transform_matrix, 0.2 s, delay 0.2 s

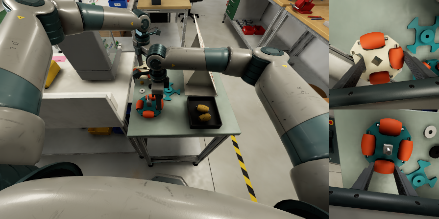R 518 96 60, 0 0 -100, 100 10 0, 55. L 720 204 88, 0 0 -100, -63 -77 0, 106. Base. Head 8 56. Camera 128 12 590, 55 8 -83, 15 -99 0
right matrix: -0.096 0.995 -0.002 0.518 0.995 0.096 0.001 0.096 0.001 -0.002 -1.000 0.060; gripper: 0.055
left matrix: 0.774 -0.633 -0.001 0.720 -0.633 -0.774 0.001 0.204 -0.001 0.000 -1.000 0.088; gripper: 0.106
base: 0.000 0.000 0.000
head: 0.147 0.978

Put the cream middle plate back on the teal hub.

right matrix: -0.096 0.995 -0.001 0.518 0.995 0.096 0.001 0.096 0.001 -0.001 -1.000 0.042; gripper: 0.045
left matrix: 0.774 -0.633 0.000 0.720 -0.633 -0.774 0.003 0.204 -0.002 -0.002 -1.000 0.090; gripper: 0.066
